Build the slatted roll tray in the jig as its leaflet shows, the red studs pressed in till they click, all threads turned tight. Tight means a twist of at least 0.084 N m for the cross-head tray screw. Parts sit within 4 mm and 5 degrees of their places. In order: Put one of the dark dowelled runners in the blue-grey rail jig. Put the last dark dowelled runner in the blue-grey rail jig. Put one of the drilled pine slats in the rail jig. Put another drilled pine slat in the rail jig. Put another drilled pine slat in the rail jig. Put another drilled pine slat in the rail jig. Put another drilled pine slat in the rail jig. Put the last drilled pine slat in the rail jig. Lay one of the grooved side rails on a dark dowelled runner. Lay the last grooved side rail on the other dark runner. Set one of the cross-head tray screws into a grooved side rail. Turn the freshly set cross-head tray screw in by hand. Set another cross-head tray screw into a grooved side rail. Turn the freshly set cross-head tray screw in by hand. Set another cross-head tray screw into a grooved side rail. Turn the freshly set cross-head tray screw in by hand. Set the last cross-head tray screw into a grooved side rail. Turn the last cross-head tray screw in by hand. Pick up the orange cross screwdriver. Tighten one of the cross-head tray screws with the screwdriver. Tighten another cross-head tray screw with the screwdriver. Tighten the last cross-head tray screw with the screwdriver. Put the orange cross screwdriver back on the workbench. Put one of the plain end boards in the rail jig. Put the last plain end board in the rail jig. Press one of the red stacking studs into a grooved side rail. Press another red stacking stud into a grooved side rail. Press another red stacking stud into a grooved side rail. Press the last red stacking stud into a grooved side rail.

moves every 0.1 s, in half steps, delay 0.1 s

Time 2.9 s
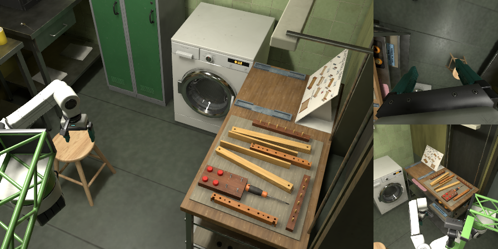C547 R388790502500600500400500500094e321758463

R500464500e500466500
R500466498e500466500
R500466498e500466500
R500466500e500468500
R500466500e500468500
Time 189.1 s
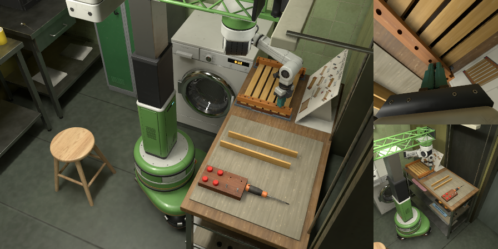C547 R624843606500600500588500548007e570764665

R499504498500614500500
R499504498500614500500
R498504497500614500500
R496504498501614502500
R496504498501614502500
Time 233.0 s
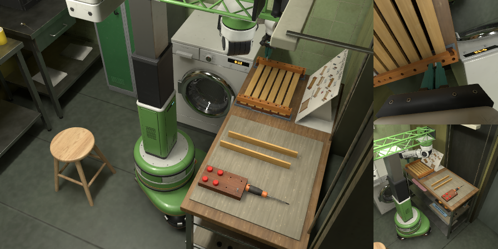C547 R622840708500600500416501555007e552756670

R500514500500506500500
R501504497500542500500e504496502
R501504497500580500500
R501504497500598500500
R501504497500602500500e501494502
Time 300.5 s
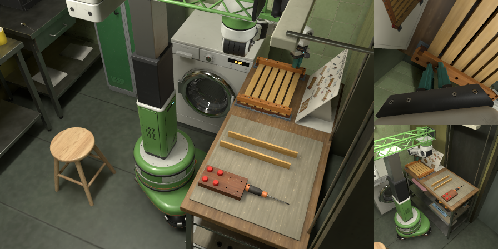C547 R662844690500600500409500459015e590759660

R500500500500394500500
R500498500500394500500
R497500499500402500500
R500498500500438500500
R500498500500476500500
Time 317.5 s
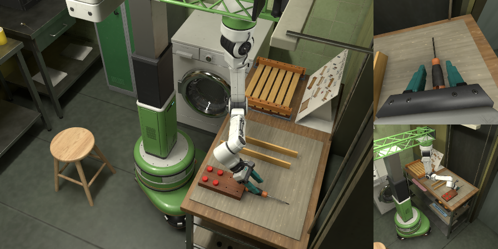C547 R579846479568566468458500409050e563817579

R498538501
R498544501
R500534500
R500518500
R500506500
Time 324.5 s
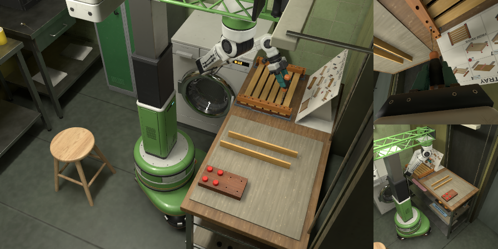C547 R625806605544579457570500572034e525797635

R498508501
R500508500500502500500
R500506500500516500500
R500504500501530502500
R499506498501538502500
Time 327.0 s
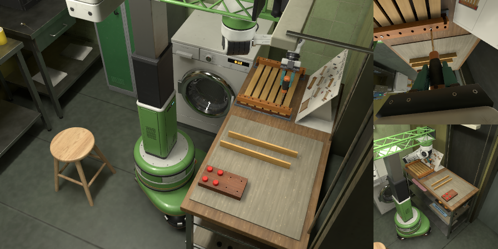C547 R624808605477578442593499463034e559773662

R500504500503536501500e551452519
R498504501501536502500e549458513
R497504499502538499500e550458510
R497504499502538499500e552454509
R498504501503536501500
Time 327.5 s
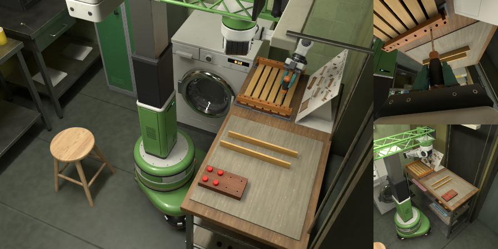C547 R624808605461579452577499436034e571763665

R498504501503536501500e552462502
R498504501503538501500e554454501
R498504501502538499500
R498504501503536501500e548464495
R498502501503524501500
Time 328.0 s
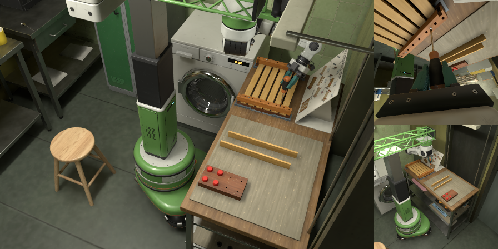C547 R624808606448579467553499415033e583753666

hold
hold
hold
R498502501503488501500
R498502501503474501500
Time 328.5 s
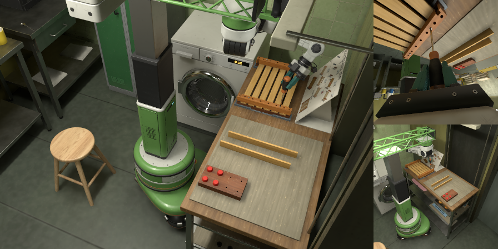C547 R624808605445579472545499411033e587750665

R498494501502478499500
R498484501e491490505
R500472504503496501500e501476506
R505468513501490502500
R518476538498472501500
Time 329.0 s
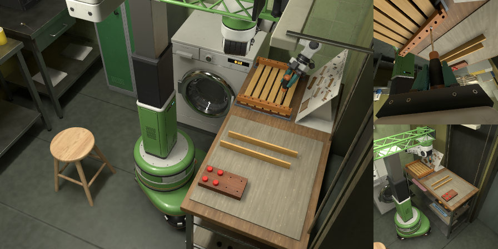C547 R624805606450579466556500417033e582749667

R530486562498454501500
R530494566500442500500e435502515
R526498556500436500500e431506513
R523500551500434500500e429510510
R521500548500434500500e430512507
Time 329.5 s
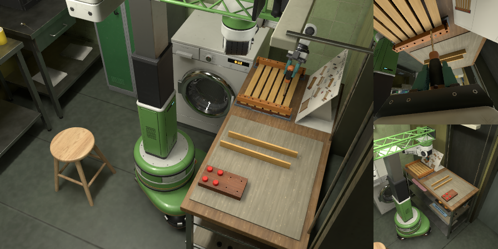C547 R630802619468579448585500447033e569749671

R520498546500436500500e432512503
R521500543500436500500e430514500
R520500542500434500500e431512497
R520500542500434500500e434512495
R520500542500434500500e436508494
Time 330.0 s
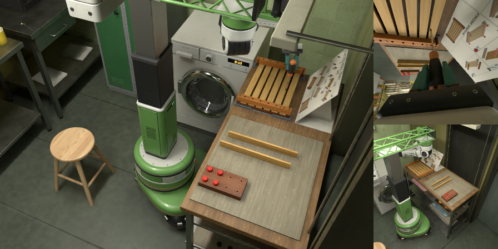C547 R636802631503579438600500505033e552752671

R520500542500434500500
R517500541502434499500
R516500539502436499500
R518498538500436500500e454496493
R518498538500434500500e460488496
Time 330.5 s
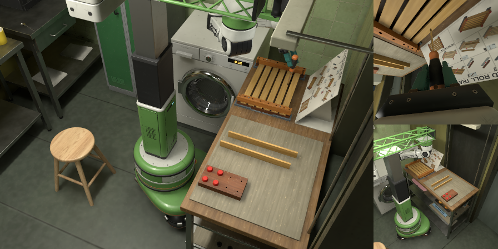C547 R641802642537579452579500561033e536754669

R515500537500434500500e466484497
R515500537500434500500e477480500
R518498538500434500500e489474504
R516498539500434500500e498472508
R516500539500434500500
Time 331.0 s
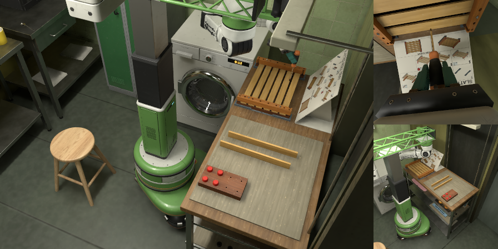C547 R646802652558579482530500595033e529750669

R517500541500434500500
R518498543500434500500
R518498543500434500500
R519500544500432500500
R519500544500432500500
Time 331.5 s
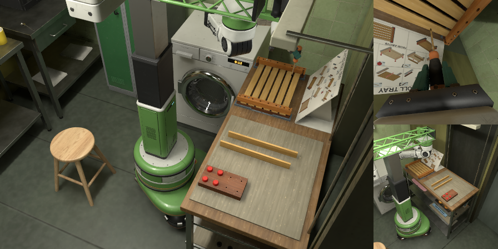C547 R650802663559579518472500596033e535750670

R518500545500432500500
R519500547500432500500e576520499
R520502549500432500500e582514498
R522502552500434500500e586508496
R526504564499438503500e586506493
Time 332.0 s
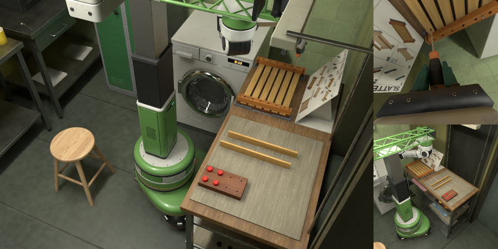C547 R656802676539579548422500562033e553756670

R528504571499444503500e585500491
R522510557500460500500e562500491
R513514534500478500500
R505512516
hold
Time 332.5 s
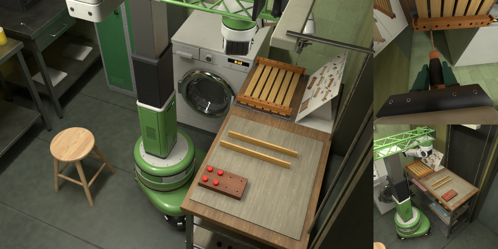C547 R662805691515579560403500525033e570757668

hold
R499498498500500500500
hold
R501502497
R501508497503500501500
R501510497
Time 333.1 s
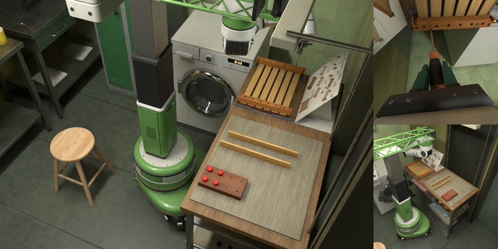C547 R662806691515579560403500524033e571757668

R499510498
R499510498
R500510500
R500506500500508500500
R500504500500524500500
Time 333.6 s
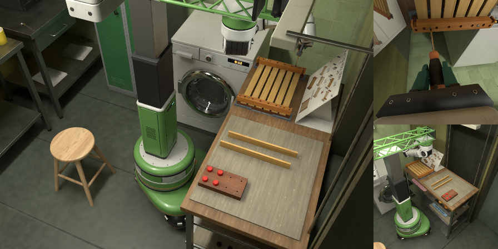C547 R662808691515578561403499525033e571759667

R500504500499536498500e455494510
R502504499499540498500
R502504499500542500500
R502504499500542500500
R502504499500540500500
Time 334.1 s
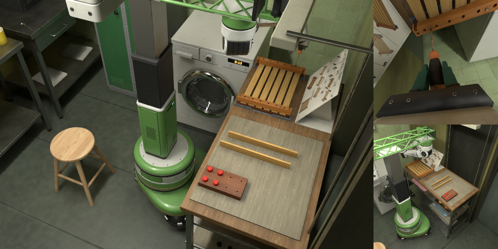C547 R662808691534578553416499555033e561758669

R501504497500540500500
R501504497500542500500e464488505
R502504499500542500500
R502502499500540500500
R501502497500540500500
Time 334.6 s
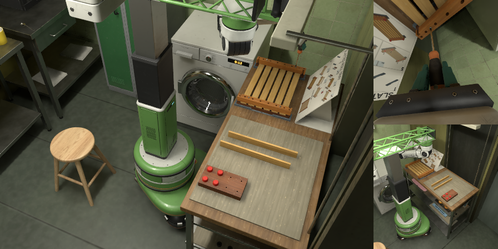C547 R663808690550578537441499581033e551755670

R501502497500542500500
R501502497500542500500
R501502497500532500500e492490502
R502502499500518500500
hold
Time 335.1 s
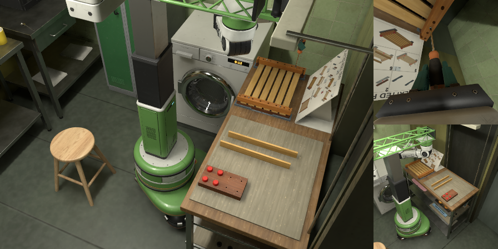C547 R663808690560578520469499595033e546753671

hold
hold
R501504497500516500500
R501504497500530500500
R499502498500536500500
R501502497500536500500
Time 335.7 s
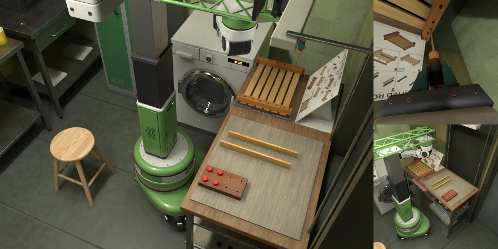C547 R663808690561578513479499598033e546753671

R501502497500538500500
R501502497500538500500
R500502496500538500500
R500502496500538500500
R500502496500538500500
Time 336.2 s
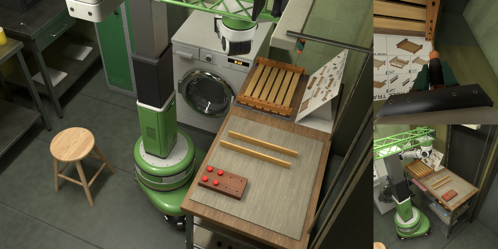C547 R663808690562578494510500599033e547758669

R500502496500538500500e530506499
R500502496500538500500
R500502496500538500500
R500502496500540500500
R500502496500538500500
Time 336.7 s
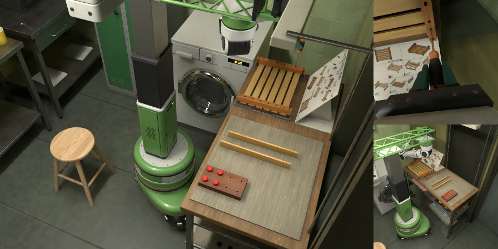C547 R663808690557578475540500592033e554759669

R501502497500526500500
hold
hold
R500502496
hold
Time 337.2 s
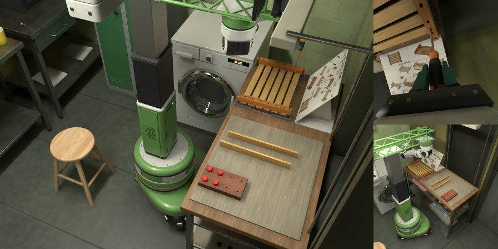C547 R663808690553578466554500584033e560759669

R501504497500496500500e494498501
R501504497500482500500e475500501
R501498497500476500500
R499488498
R497476499500494500500
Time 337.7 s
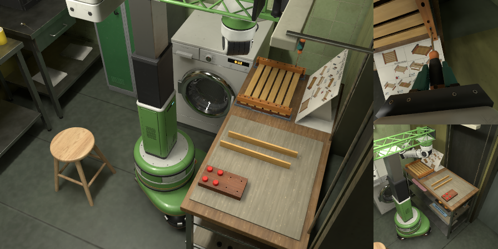C547 R663808690556578472545499589033e556758669

R495468499498496501500
R475472496500484500500
R445480493499464498500e408492499
R423490492499448498500
R423496495499440498500
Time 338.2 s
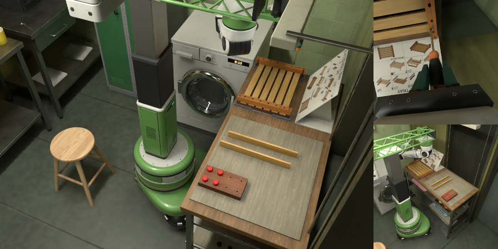C547 R657802689559578481531499595033e545756670

R431500501498436501500
R435500508498434501500
R442502516498434501500
R447502524500434500500
R451500536500434500500
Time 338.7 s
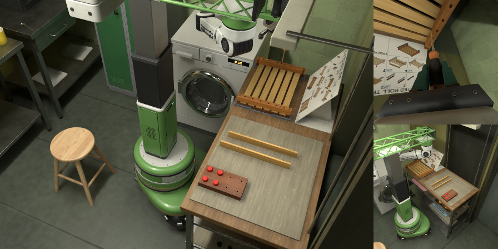C547 R639802690560578517474499597033e522751666

R452498545500432500500
R451500555498434501500e501510497
R451502566498440501500e504508500
R460508561500454500500e506510499
R473514541500472500500e503510498
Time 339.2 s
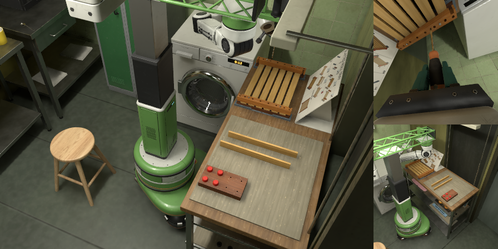C547 R626803703541578547425500566033e520753665

R484516521500488500500
hold
hold
hold
R501504497
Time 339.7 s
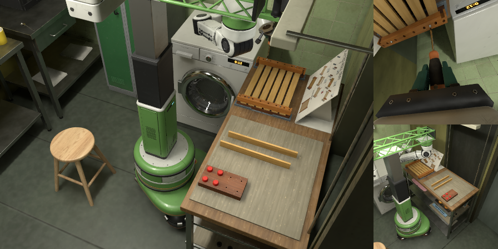C547 R622805709535578552417500556033e520755664

R501510497502498499500
R501512497
R499510498
R500508500
R500508500500504500500
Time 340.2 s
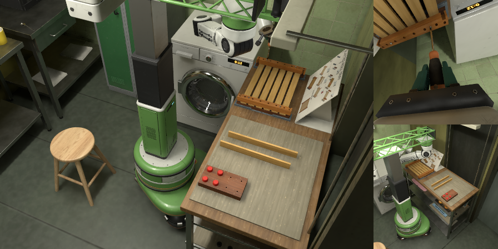C547 R622808708535577553417499556033e520757663

R502504499500518500500
R502504499500532500500
R502506499500538500500
R501506497500540500500
R501506497500540500500e484476500
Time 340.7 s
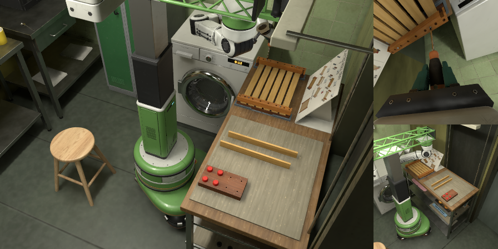C547 R622808708546577544431499573033e516755663

R501506497498540501500
R502506499498540501500
R502504496501542502500
R502504496501542502500
R501506497500540500500
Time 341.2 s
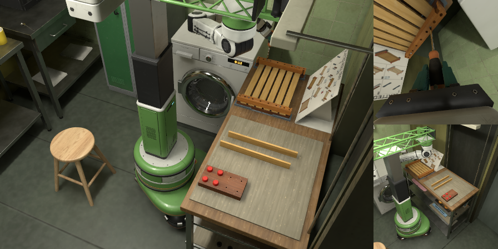C547 R623808708559577525462499593033e513751662

R501506497498540501500
R501506497500542500500
R501506497500542500500
R501506497500538500500
R502504499500524500500
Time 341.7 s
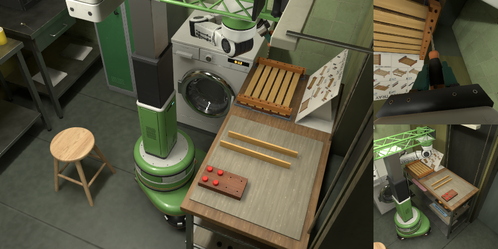C547 R622808708564577502498499600033e515757661

hold
hold
hold
R501504497500514500500
R501504497500528500500
